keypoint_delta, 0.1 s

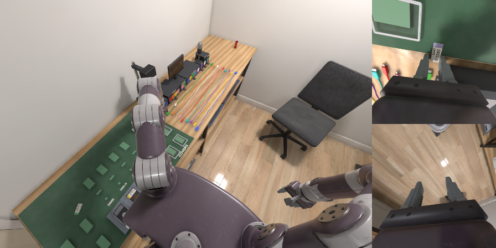R 484 772 93, 0 100 0, -52 0 86, 57. L -173 828 611, 0 100 0, -84 0 54, 27. Base. Head 31 56. Camera 1653, 0 83 56, 100 0 0

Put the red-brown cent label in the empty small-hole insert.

R500500500 L502500504500500500500500500 B500500500
